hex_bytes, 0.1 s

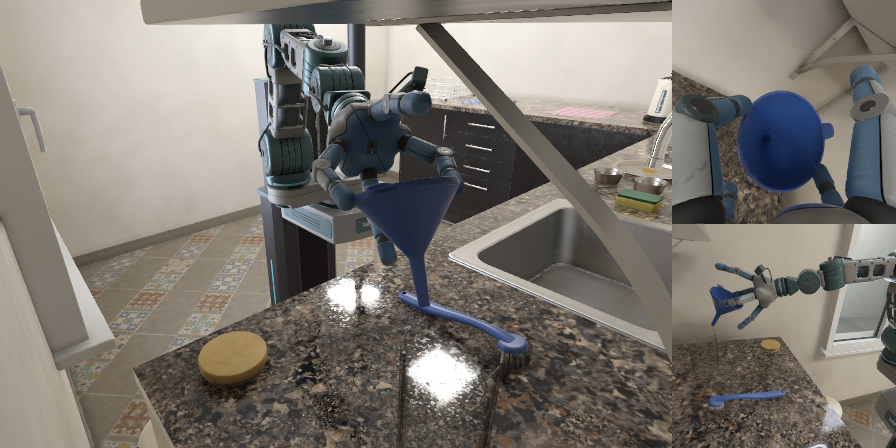R 68 156 442, 26 31 -91, -96 0 -28, 106, tips 0 -61 157, 102 0 154, 0 64 158, -102 0 154. Camera 450, -1 40 92, 100 3 0

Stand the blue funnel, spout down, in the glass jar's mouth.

8367DB89D7FE87B8086F2800800800800800800800800800800800800
